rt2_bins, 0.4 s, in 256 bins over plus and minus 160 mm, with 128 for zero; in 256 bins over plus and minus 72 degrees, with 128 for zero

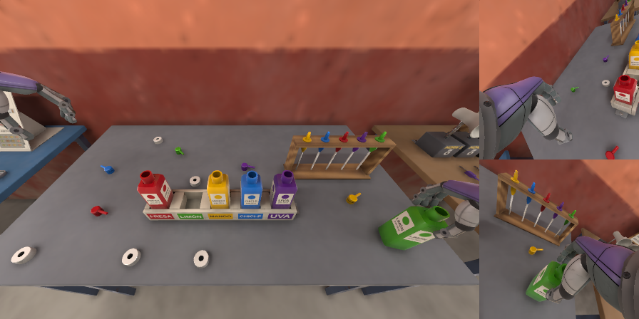R 342 -434 142, 0 0 -100, 97 -24 0, 64, tips 15 7 125, 21 86 126, 4 86 125, -12 87 122. L 491 437 287, 0 0 -100, -86 50 0, 65, tips 15 -7 125, 21 -86 126, 4 -87 126, -12 -86 121. Base. Head 0 45. Camera 176 0 490, 71 0 -71, 0 -100 0

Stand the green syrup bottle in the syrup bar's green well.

0 128 128 115 128 128 128 157 128 133 128 128 120 128 128 124 128 128 124 128 128 128 128 128 128 128 83 128 128 128 128 128 128 128 128 128 128 128 128 128 128 128 128 128
